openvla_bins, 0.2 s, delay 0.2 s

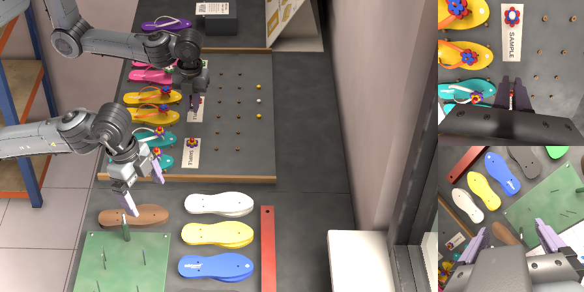R -166 108 1454, 26 74 63, -49 66 -57, 94. L -76 -113 1846, 2 73 69, 98 13 -17, 11. Base. Camera 2080, -1 -73 -69

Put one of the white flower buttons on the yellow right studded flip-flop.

128 128 128 128 128 128 255 106 121 138 128 128 128 0 128 128 128
